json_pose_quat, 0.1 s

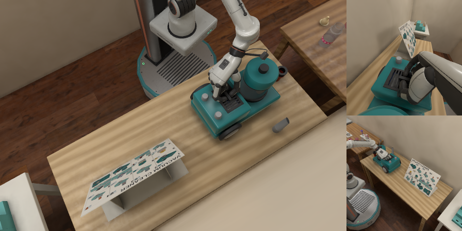R 569 -254 170, 43 -15 -89, -30 -95 1, 7, tips 25 46 154, 28 84 157, 9 64 89, -14 61 79, -31 59 72. Base. Camera 715 -697 1133, -26 22 -94, 73 69 -4
{"arm": {"position": [0.569, -0.254, 0.170], "rotation": [0.043, 0.961, -0.148, 0.231], "gripper": 0.007, "thumb": [0.025, 0.046, 0.154], "index": [0.028, 0.084, 0.157], "middle": [0.009, 0.064, 0.089], "ring": [-0.014, 0.061, 0.079], "little": [-0.031, 0.059, 0.072]}, "base": [0.000, 0.000, 0.000]}

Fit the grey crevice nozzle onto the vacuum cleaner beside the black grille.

{"arm": {"position": [0.569, -0.255, 0.171], "gripper": 0.008, "thumb": [0.025, 0.045, 0.154], "ring": [-0.015, 0.060, 0.079], "little": [-0.030, 0.059, 0.072]}, "base": [0.000, 0.000, 0.001]}
